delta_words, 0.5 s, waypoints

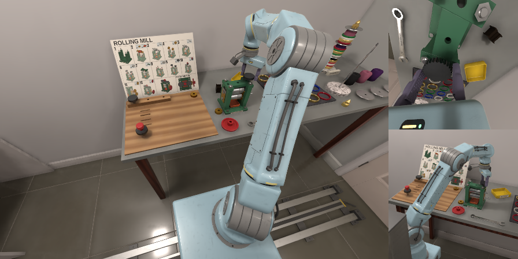R 237 381 655, 0 100 0, -76 0 65, 57. Base. Camera 557, 0 78 63, 100 0 0

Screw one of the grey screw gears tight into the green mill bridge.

R left 5 near 29 ccw 62
